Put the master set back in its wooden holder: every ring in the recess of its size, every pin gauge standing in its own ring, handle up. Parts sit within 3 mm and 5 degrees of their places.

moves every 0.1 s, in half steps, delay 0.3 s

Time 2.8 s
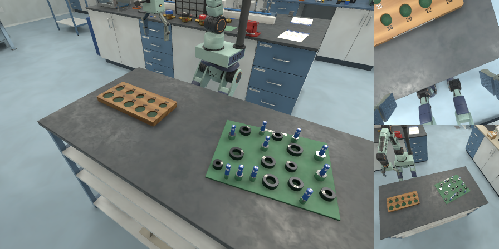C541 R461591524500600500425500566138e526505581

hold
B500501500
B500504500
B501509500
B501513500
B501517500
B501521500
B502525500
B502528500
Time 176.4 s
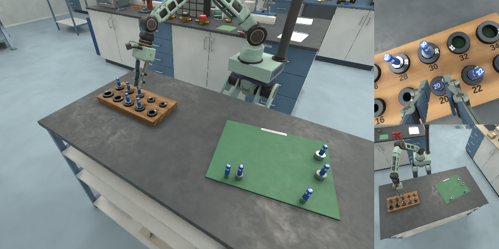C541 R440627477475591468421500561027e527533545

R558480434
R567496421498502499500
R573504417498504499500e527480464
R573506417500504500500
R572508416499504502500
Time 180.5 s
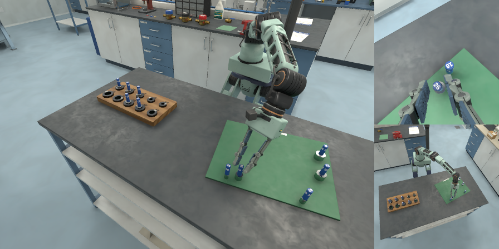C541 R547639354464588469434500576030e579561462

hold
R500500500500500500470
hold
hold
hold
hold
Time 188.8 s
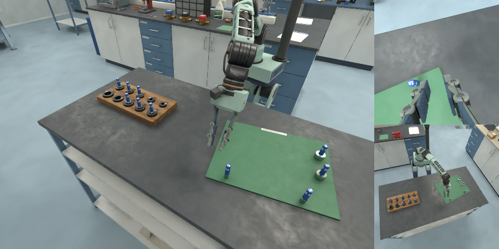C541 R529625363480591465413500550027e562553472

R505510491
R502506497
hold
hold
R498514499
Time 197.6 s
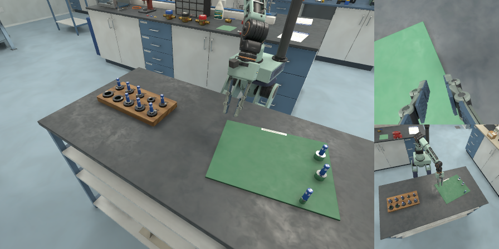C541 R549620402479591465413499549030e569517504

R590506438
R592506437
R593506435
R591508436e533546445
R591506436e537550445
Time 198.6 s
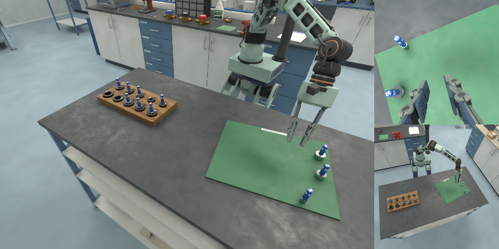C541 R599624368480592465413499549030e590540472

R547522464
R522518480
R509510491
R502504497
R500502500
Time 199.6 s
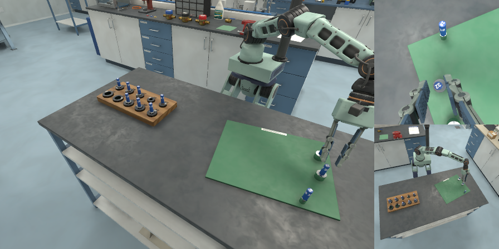C541 R617630355480591465413500549030e603557463

R500542500
R500546500
R500532500
R500514500
R500504500
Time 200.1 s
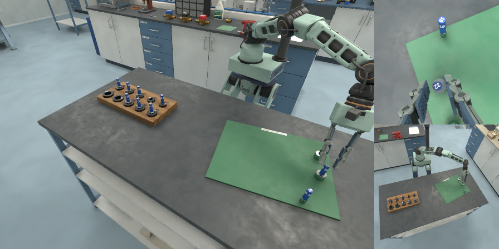C541 R617636355480591465413500549030e603559462

hold
R500500500500500500470
hold
hold
hold
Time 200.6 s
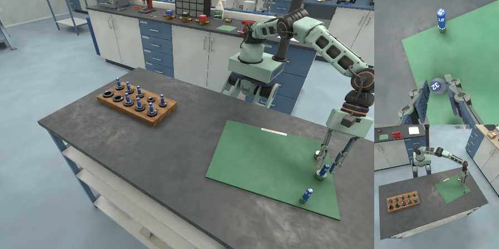C541 R617640355480591465413500549030e603559462

hold
hold
hold
hold
R497490501
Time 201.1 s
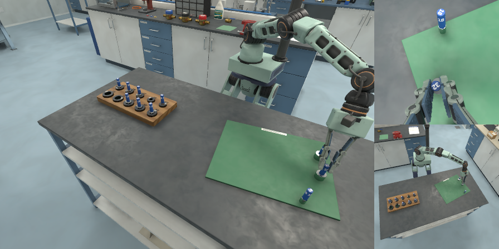C541 R617639355480591465413500549015e603559462

R490478506
R466470520
R440470533
R420474545500502500500e437430536
R409478552500504500500
R404482554501504498500
R405486555503504499500
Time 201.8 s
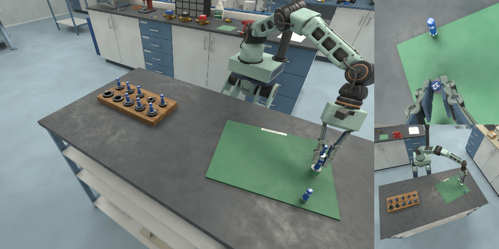C541 R608634360480591464413500549015e594546468

R404488554502506501500
R406488553502508501500
R404486554502508501500
R404486554502506501500
R405488555500506500500e459472546
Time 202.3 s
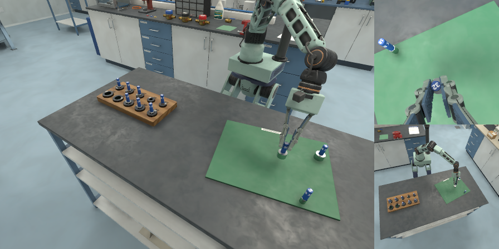C541 R582630375479591465415501552015e580531481

R404488554500506500500
R404488554502508501500
R405486555502508501500
R406488553500508500500
R404486554500508500500
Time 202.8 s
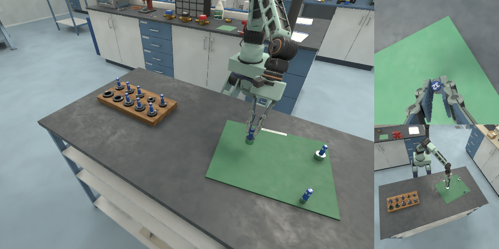C541 R556627389477591466418501557015e570523493

R405488555502508501500
R406488553502508501500
R406488553502508501500e466494536
R404486554500508500500
R403488556500508500500
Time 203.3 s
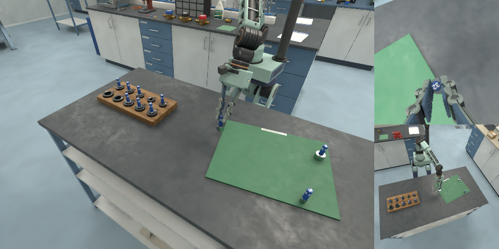C541 R530624404474591468422500563015e563519504

R404488554500508500500
R404488554499508502500
R404486554501508503500
R404486557502508501500
R405488555500508500500
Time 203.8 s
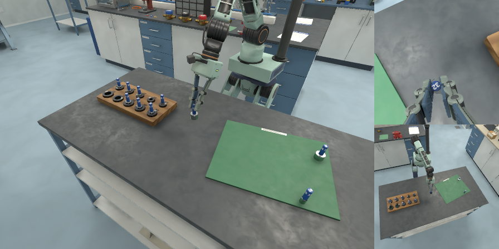C541 R504620418473591470427500569015e554519514

R406488553499508502500
R404488554499508502500e459518528
R406488553500506500500e458520527
R405488555500506500500e461522522
R404486554499506502500
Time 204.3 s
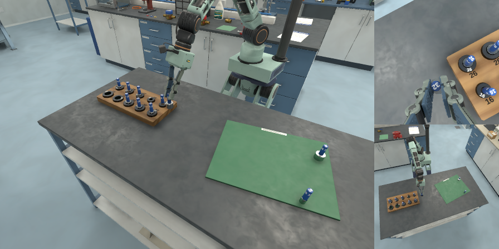C541 R478617433470591472432500574015e545522521

R406488553499506502500
R404488554501506503500
R404488554501506503500
R407488551500506500500
R405490555500506500500
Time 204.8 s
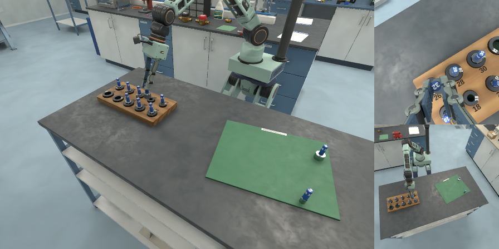C541 R452614448469591474437500577015e534529526

R406500553499504502500
R407510551
R415528546
R431546537
R455554523
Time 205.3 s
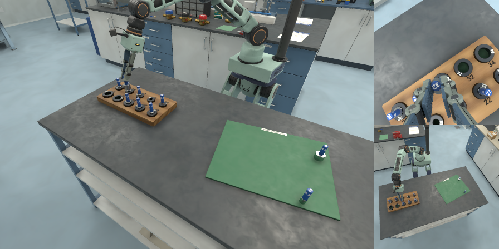C541 R426613463468592475440500580015e521544527

R479548509
R495528502
R500512500
hold
hold
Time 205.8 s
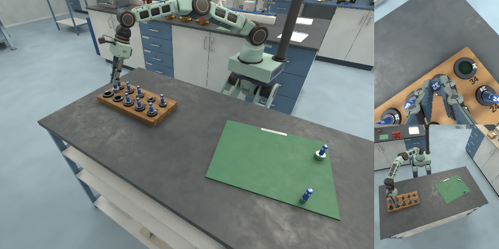C541 R413625470467591475440500580015e514557527

hold
R502512501
R502526501
R500530500
R500524500
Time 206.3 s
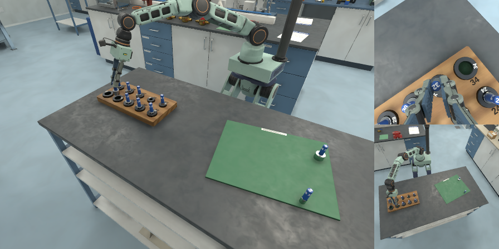C541 R413627470467591475440500580015e514557527

R500524500
R499526502
R500522500
R500510500
hold
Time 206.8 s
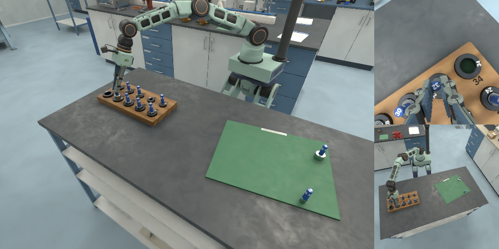C541 R413635470467591475440500580015e513559527

hold
R500504500500500500512
hold
hold
hold
R500490500
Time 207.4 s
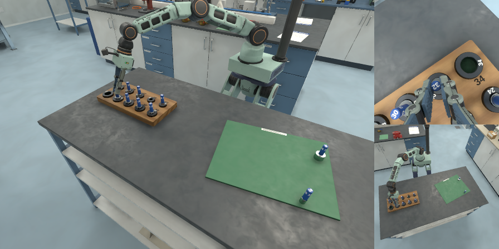C541 R413636470467591475440500580019e513559527

R500478500
R500454500
R501430498
R512418495e512472500
R532430488e519454506
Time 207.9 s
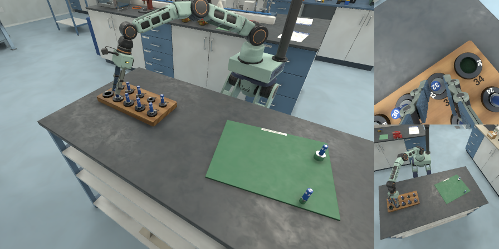C541 R413633470467591475440500580028e514558527

R555448476e533434511
R581474465e545418514
R596494459e551418510
R601502458e555428503
R599506459500500500500e554440498
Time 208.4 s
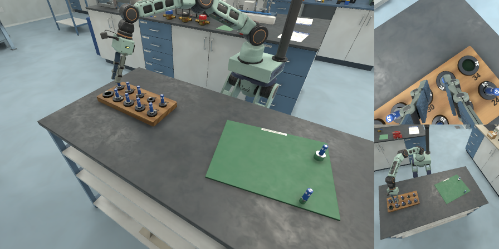C541 R421616466467591475440500580028e521543529

R599508457
R602506456498500499500
R599504457
R600504455500500500500
R598504456499500502500
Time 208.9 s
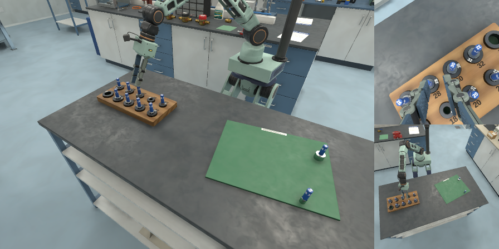C541 R449617454465591475440499580028e537526528

R600506455
R601504458
R599504457499498502500
R600506455
R600506455497500501500
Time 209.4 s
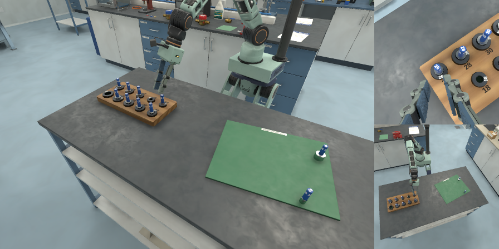C541 R476618443464590474441499580028e552516522

R599506457e541488484
R602504456e537490482
R598504456499500502500e538492480
R598506456e537496479
R599506457499500502500e535498478
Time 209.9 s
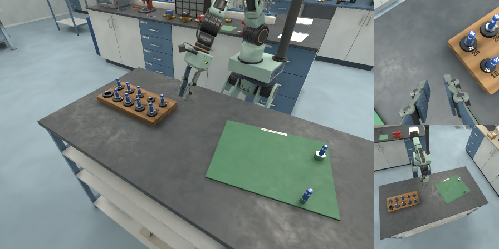C541 R504619431463589472440500580028e565512517

R600504455
R599504457497500501500
R599504457
R600504455499500502500
R598506456499500502500
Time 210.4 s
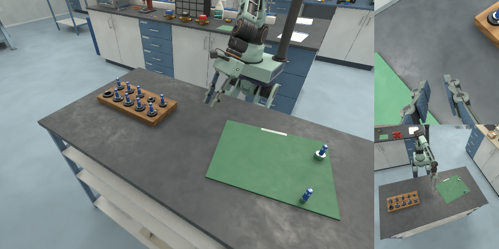C541 R531620419461588472440499580028e575512511

R600506455
R599504457497498501500
R601506458
R599506457499500502500
R600506455499500502500
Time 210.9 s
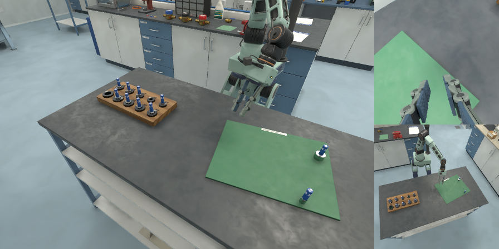C541 R558622407460587471441500580028e583515501

R600504455e531528456
R600504455497500501500e531532456
R599506457
R602506456497498501500
R602506456
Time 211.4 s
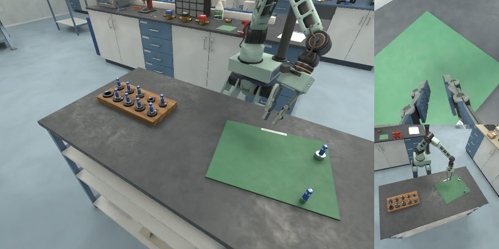C541 R585623395459586470441500580028e592522489

R599506457499500502500
R597510458
R591512459
R573516467
R551520478
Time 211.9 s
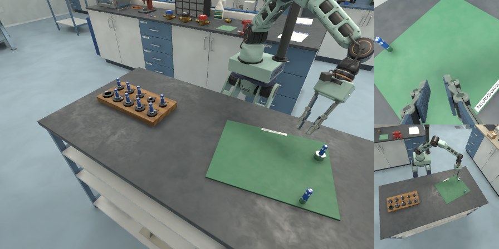C541 R613625383457585469441499580028e606535477

R527520488
R510512494
R501504498
R500502500
hold
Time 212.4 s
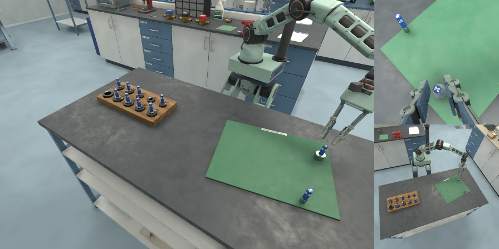C541 R627629377457585469441499580028e615545471

hold
R502514501
R502528501
R502544501
R502546501e497518489
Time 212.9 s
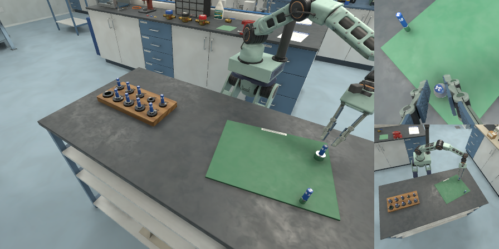C541 R627630377457585469440500580028e615545471

R500532500
R498516499
hold
R500500500
R500500500500500500473
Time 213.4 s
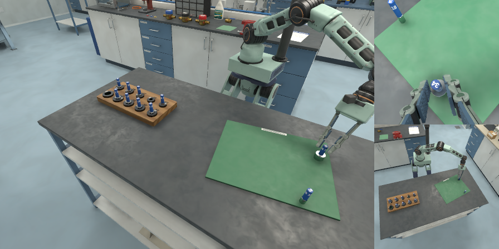C541 R628640377457585469440500580028e615548469

hold
hold
hold
hold
hold
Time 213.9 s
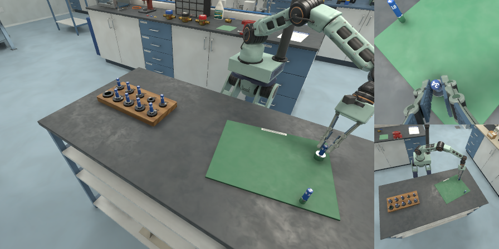C541 R628640377457585469440500580016e615548469

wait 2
R497488501
R490478506
R466470516
R440472526
R418474537
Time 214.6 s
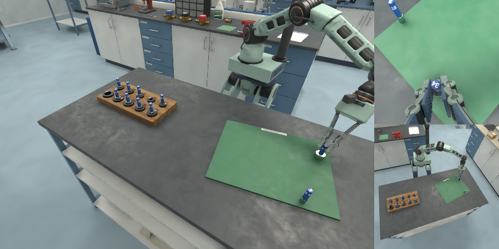C541 R627638377457585469440500580015e614547470

R408480543
R404484545500502500500
R402486544500504500500
R402486544
R402486544502504501500e454464538
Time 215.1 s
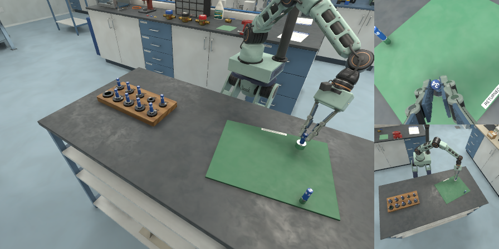C541 R605632387458585468440501580015e602531480

R402488544
R400488545502504501500
R400486545
R402486544502504501500
R401488546
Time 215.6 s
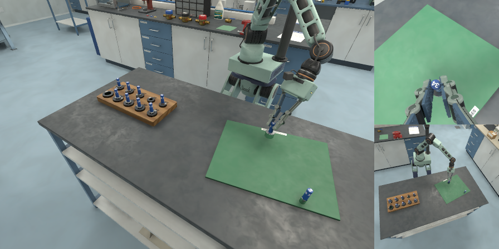C541 R579629399457585469443500582015e590520491

R401488546500504500500
R401486546500504500500
R402486544501504503500
R402488544501504503500
R402488544500504500500
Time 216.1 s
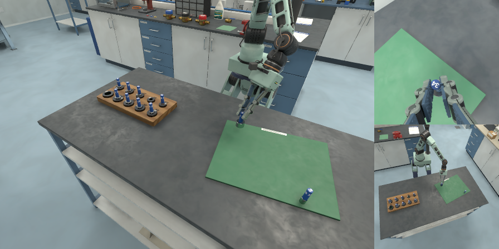C541 R552625411456585471445501583015e583514503

R401488546500504500500
R400486545500504500500
R402486544501504503500e467496527
R402488544501504503500e466498524
R402488544500504500500e469500522
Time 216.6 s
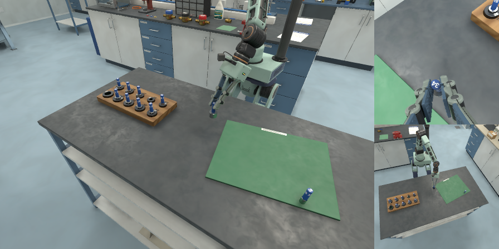C541 R525622423455585472448500585015e576511511

R402488544500504500500
R405488543499504502500
R401488546499504502500
R401486546500504500500
R402486544
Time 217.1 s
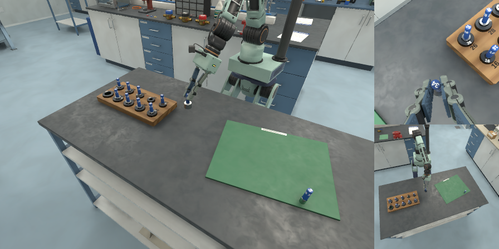C541 R498620435454585474451500587015e567511517

R402486544499504502500
R404488545499504502500
R404488545
R402488544499504502500
R402486544e445526524
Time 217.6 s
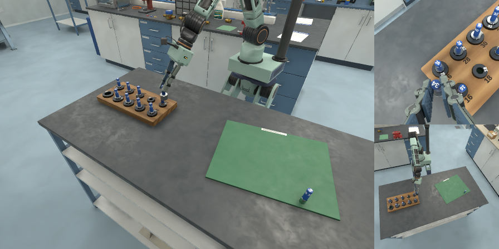C541 R471616447453585475454500589015e555515522

R402486544
R401488546502502501500
R405488543500504500500
R403486542499504502500
R401486546
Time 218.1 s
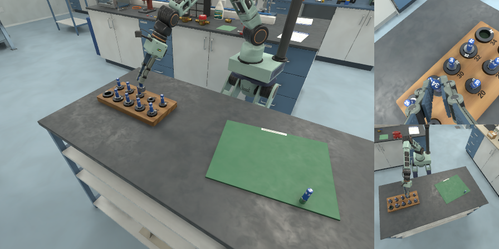C541 R444613459453585477456500590015e541522529

R402490544499502502500
R401494543
R403504542501502503500
R406514542
R415536537
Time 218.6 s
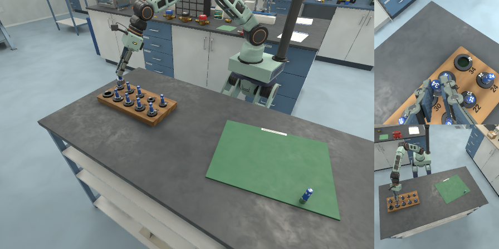C541 R417611471453585477457501591015e525537532

R432554531
R459558516
R481546505
R495528502
R500512500
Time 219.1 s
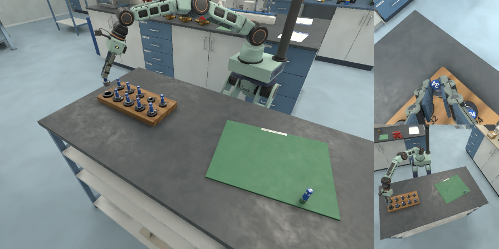C541 R398624480452585478458500591015e513559530

hold
hold
hold
R501512498
R503524499
R502528501
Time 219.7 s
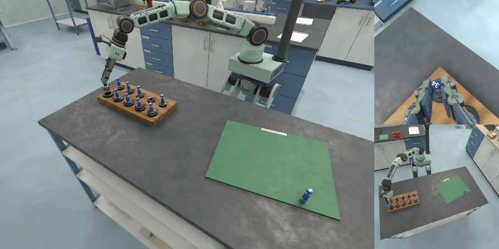C541 R397626480451585478458500591015e512560530

R499522502
R500526500
R500528500
R500522500
R500510500
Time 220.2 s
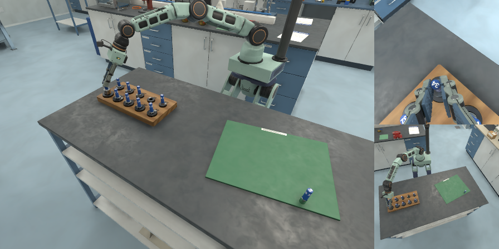C541 R397632480451584478458500591016e512562530

hold
hold
R500502500499500497512
hold
R500502500500500500500
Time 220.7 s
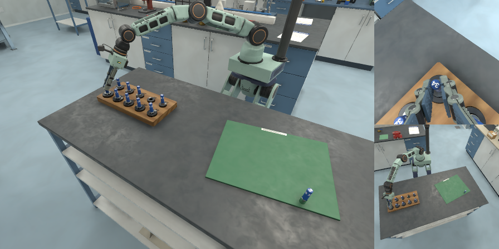C541 R397636480451584478458500591015e511563530

hold
R500492500
R500480500
R500456500
R500428500
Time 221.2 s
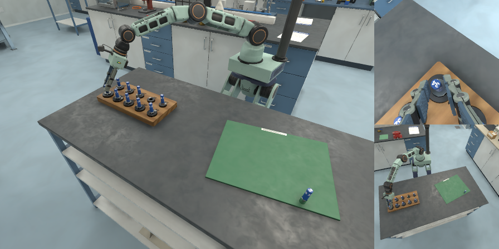C541 R397636480452585478458500591028e511563530

R511418492
R527426481e517456503
R548450463500498500500
R568476448
R582492438500496500500
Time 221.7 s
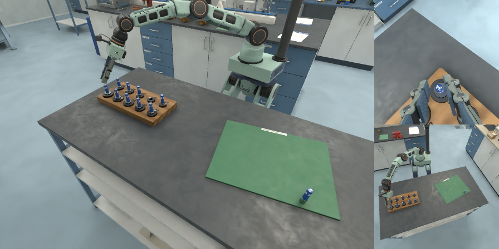C541 R399621479452585478458500591028e514556530

R586500436500492500500
R586506436500490500500
R587506434500490500500
R588504432498488499500
R587504434498488499500
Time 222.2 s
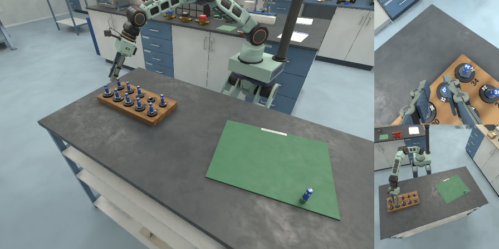C541 R419616464452584476454500589028e526537528

R587506434501488498500
R587504434501486498500e529478484
R584504435500486500500e528480486
R583504437499486502500
R588506432498486499500
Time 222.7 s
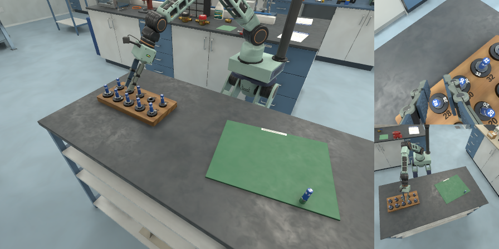C541 R443617446455584470445500583028e536528523

R587504434498486499500
R586504436500484500500
R587504434500484500500
R584506435500484500500
R585506433498484499500
